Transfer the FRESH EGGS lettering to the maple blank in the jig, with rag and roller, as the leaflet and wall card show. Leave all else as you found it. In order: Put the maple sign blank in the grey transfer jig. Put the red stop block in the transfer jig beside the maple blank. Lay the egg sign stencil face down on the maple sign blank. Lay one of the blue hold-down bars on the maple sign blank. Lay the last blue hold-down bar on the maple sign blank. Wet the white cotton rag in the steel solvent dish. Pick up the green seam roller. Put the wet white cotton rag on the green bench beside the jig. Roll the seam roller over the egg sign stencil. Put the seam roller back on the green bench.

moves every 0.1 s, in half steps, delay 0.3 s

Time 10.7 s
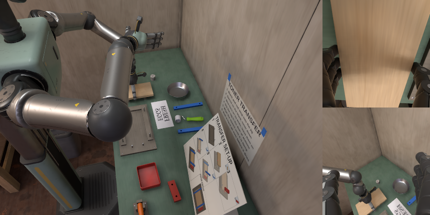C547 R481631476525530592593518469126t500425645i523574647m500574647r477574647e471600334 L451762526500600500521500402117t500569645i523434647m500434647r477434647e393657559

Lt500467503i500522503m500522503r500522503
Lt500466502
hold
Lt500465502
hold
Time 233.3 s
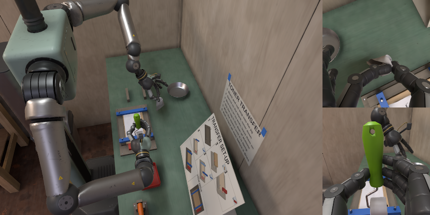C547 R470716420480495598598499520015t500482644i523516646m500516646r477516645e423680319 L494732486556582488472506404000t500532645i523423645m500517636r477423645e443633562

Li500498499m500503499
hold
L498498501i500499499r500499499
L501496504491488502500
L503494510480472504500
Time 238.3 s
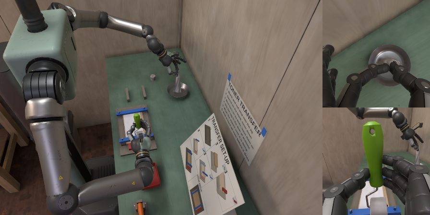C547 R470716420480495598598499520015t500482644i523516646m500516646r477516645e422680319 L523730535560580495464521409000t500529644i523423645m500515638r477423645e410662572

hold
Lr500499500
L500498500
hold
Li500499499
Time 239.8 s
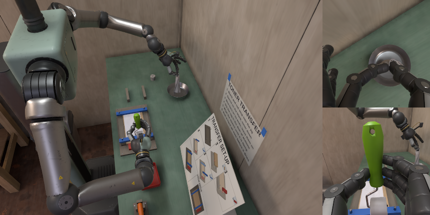C547 R470716420480495598598499520015t500482644i523516646m500516646r477516645e422680319 L523730535560580495464521409000t500529644i523422645m500514639r477423646e410662572

hold
hold
hold
hold
hold
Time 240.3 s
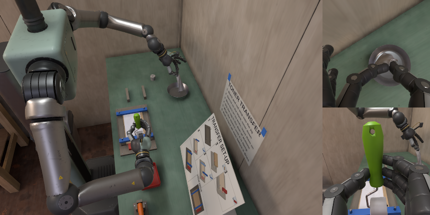C547 R470716420480495598598499520015t500482644i523516646m500516646r477516645e422680319 L523730536560580495464521409000t500529644i523422645m500514639r477423646e410662572

hold
hold
hold
hold
hold
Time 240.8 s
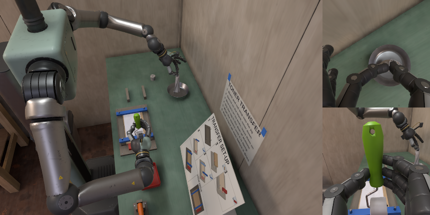C547 R470716420480495598598499520015t500482644i523516646m500516646r477516645e422680319 L523730536560580495464521409000t500529644i523422645m500514639r477423646e410662572

hold
hold
hold
hold
hold
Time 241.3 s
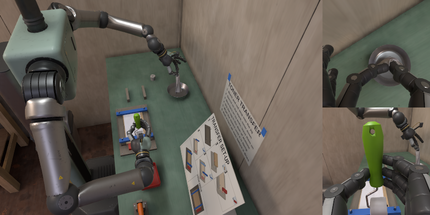C547 R470716420480495598598499520015t500482644i523516646m500516646r477516645e422680319 L523730535560580495464521409000t500529644i523422645m500514639r477423646e410662572

hold
hold
hold
hold
hold
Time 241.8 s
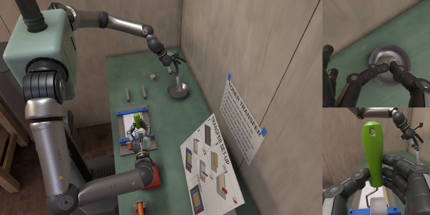C547 R470716420480495598598499520015t500482644i523516646m500516646r477516645e422680319 L523730535560580495464521409000t500529644i523422645m500514639r477423646e410662572

hold
hold
hold
hold
hold
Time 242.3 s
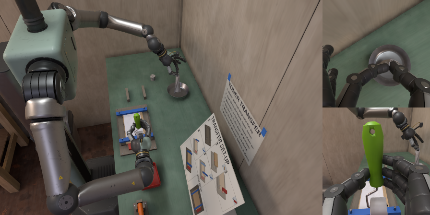C547 R470716420480495598598499520015t500482644i523516646m500516646r477516645e422680319 L523730535560580495464521409000t500529644i523422645m500514639r477423646e410662572

hold
R490506485 L499520498
R482514470498500501500 L500542497
R479518463 L500556497
R479518463 L500558497e505520485
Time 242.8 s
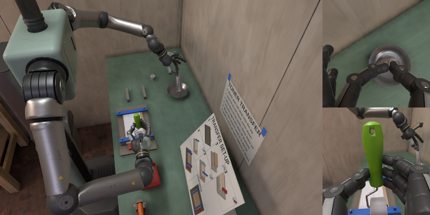C547 R470716420480495598598499520015t500482644i523516646m500516646r477516645e422680319 L523730535560580495464521409000t500529644i523422645m500514639r477423646e410662572

R477518464500500503500 L500560497e507520484
R481514469 L500558497e508522482
R487508482 L499558498
R495502494 L498554501
L497554500
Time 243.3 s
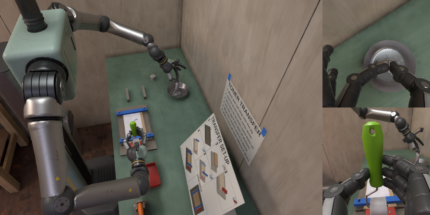C547 R466720411481496598598500519015t500482644i523516646m500516646r477516645e421675316 L524745535560580495464521409000t500529644i523422645m500514639r477423646e411667568

L497552500
L497548500
L496540501
L497524500
hold
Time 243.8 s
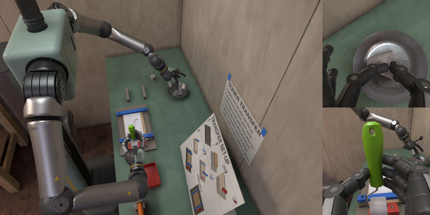C547 R465722408481495598598501519015t500482644i523516646m500516646r477516645e421674315 L524761535560580495464521409000t500529644i523422645m500514639r477423646e413675562

hold
hold
hold
hold
hold
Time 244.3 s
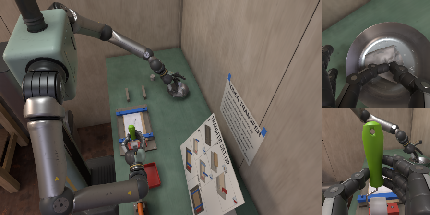C547 R464722408481495598598501519015t500482644i523516646m500516646r477516645e421674315 L524766534560580495464521409000t500529644i523422645m500514639r477423646e413676561

hold
hold
hold
hold
hold
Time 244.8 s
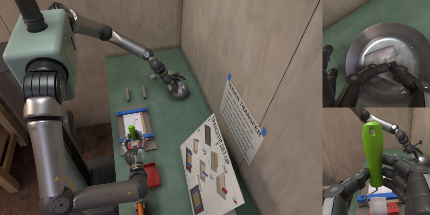C547 R465722408481495598598501519015t500482644i523516646m500516646r477516645e421674315 L524766534560580495464521409000t500529644i523422645m500514639r477423646e413676561

hold
hold
hold
L497472500
L497444500e498476523
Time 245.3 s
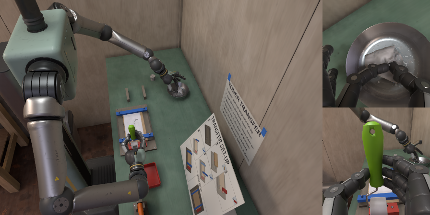C547 R465722408481495598598501519015t500482644i523516646m500516646r477516645e421674315 L524766534560580495464521409000t500529644i523422645m500514639r477423646e413676561

L498424501e499468527
L498418501t500489497m500507496e497468524
L500412500e498468523
L499412498500502500500t500486495m500511492e503466521
L499412498500506500500t500483494m500514489
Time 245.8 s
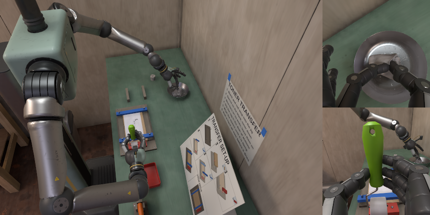C547 R465722408481495598598501519015t500482644i523516646m500516646r477516645e421675315 L524756534560580495464521409000t500529644i523422645m500514639r477423646e412672565

L498412501501512502500t500480493m500517486
L494408500500518503500t500477491m500520482
L485414492500522503500t500474490m500523479
L456432477501528502500
L425456459501532502500
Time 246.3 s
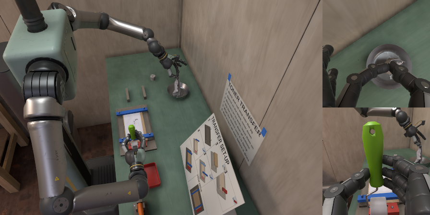C547 R465722408481495598598501519015t500482644i523516646m500516646r477516645e421675315 L524732535560580493460522411000t500529644i523422645m500514638r477423646e411662571

L405478447501532502500t500477491i500501501m500520483e452470527
L397492441501532502500t500474489m500523479
L394498441500532503500
L396500439500530503500
L394500438501530502500m500523480
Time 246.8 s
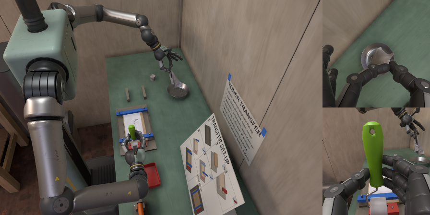C547 R464722408481495598598501519015t500482644i523516646m500516646r477516645e421675315 L510717526555581479439522424000t500529644i523422645m500515638r477423646e404653578

L396500439501532502500t500477492m500520484
L396500439500532503500t500474490m500522480
L396500439500530503500t500479493i500501500m500517487r500501500
L398500442500528503500t500484495m500512492
L402500444501528502500t500487496m500509494r500501500
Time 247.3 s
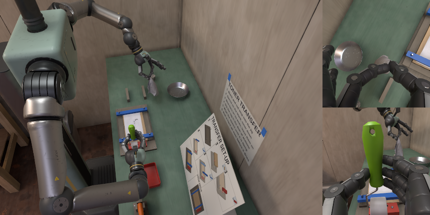C547 R464722408481495598598501519015t500482644i523516646m500516646r477516645e421675315 L481717509546582466420522445000t500529644i523423646m500515638r477423646e390647582

L421500454500524500500t500491498m500504498
L444500469498516501500i500499500
L471500485498508501500r500499500
hold
hold
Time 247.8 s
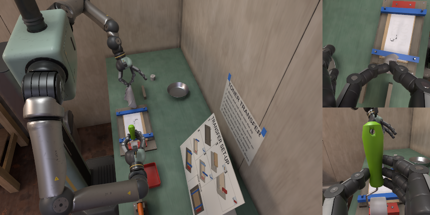C547 R464722408481495598598501519015t500482644i523516646m500516646r477516645e421675315 L454717493534583455408521469000t500529644i523424646m500515638r477424646e382643584

L498498501
L497498500
hold
L497504497i500499499
L501528492
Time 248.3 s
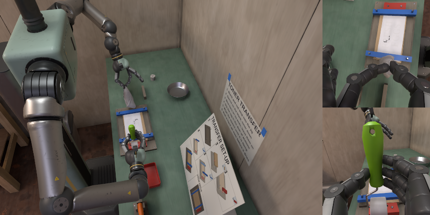C547 R465722408481495598598501519015t500482644i523516646m500516646r477516645e421675315 L452717492533583454407521470000t500529644i523423646m500514639r477423646e382643584

L505554485
L506572479e518548484
L506582476
L509580477t500487496m500509494r500499499
L510578475t500484495m500512491
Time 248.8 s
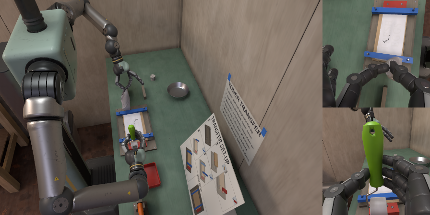C547 R464722408481495598598501519015t500482644i523516646m500516646r477516645e421675315 L452723490533583454407521470000t500529644i523422645m500514639r477423646e383648583

L518572474t500481493m500516487
L519566473t500478491m500519484
L520556475t500481493i500501501m500515488r500501500
L523550475t500478492m500519485
L522544473t500480493m500517487
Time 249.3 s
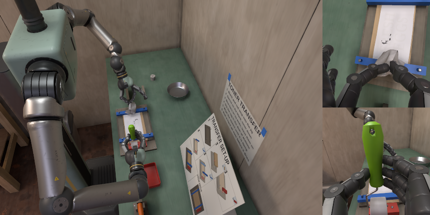C547 R464722408481496598598501519015t500482644i523516646m500516646r477516645e421675315 L456745483533583454407521471000t500529644i523422645m500515638r477422645e388664576

L519534476t500484495i500501500m500512492r500501501
L519528479t500486496i500501500m500510493
L516522481t500491498i500501500m500505498
L508512491m500505497
L500506500t500489497i500499500m500507496r500499500
